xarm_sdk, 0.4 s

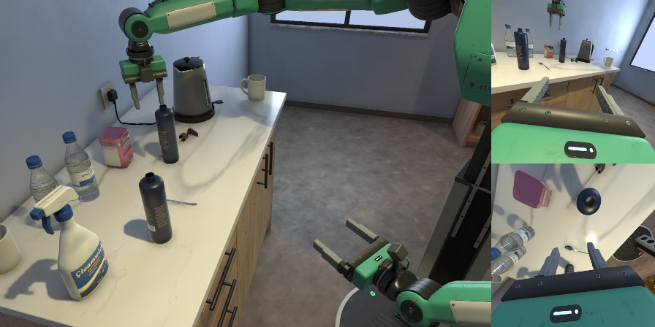R 470 -790 403, 0 -1 -100, -93 36 0, 56. L 414 -202 257, -17 -99 0, -99 17 -1, 95. Camera 951 36 850, -59 -56 -58, -69 73 0
right.set_servo_cartesian([470.4, -790.0, 403.4, 180.0, -0.6, -111.2])
right.set_gripper_position(433)
left.set_servo_cartesian([413.7, -202.4, 256.9, -81.7, -89.6, 162.0])
left.set_gripper_position(737)

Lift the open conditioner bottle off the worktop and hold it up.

right.set_servo_cartesian([406.1, -846.0, 416.6, 180.3, -0.5, -141.3])
left.set_servo_cartesian([413.4, -202.0, 256.9, -77.9, -89.6, 158.2])
